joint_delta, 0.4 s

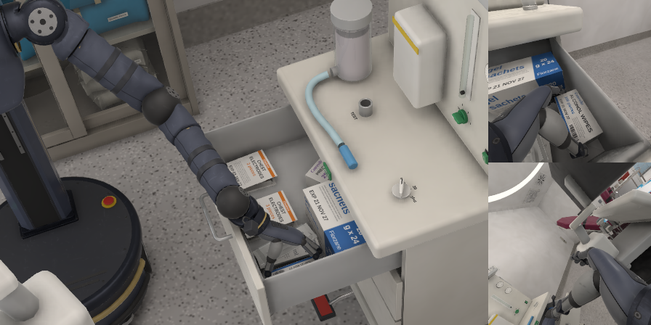R joints 16 4 -25 144 19 -66 86, 431 31 1065, 22 97 -8, 97 -21 9, 96, tips 15 -12 123, 21 106 124, 4 106 125, -13 107 122, -28 104 102. L joints 30 36 -15 53 6 -50 98, 638 573 648, 50 -10 -86, -10 -99 5, 96, tips 17 13 121, 21 -109 122, 4 -106 125, -13 -105 122, -28 -102 103. Torso joints 594. Camera 1616 329 2200, -65 12 -75, 32 94 -12

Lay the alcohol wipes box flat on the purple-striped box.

R500500500501500500500500 L477522514567517455495495t496483503i500511503m500514501r500506502l500500500
